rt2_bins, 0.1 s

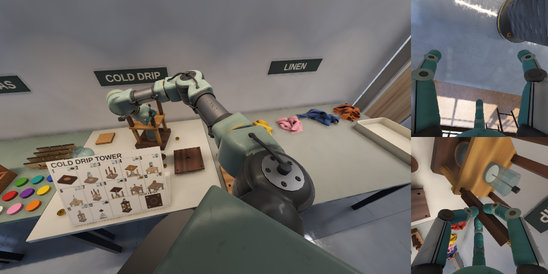R 661 -422 266, 32 -61 -73, 33 -64 69, 13, tips 0 -10 143, 15 6 145, -15 6 145. L 95 539 373, 0 0 -100, 0 -100 0, 142, tips 0 82 147, 71 -41 147, -71 -41 147. Base. Head -57 43. Camera 72 -69 695, 40 -61 -69, -84 -55 0

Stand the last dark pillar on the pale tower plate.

0 127 128 128 126 127 126 255 128 128 128 128 128 128 128 128 128 128 128 128 128 128 128 0 128 128 128 128 128 128 128 128 128 128 128 128 128 128
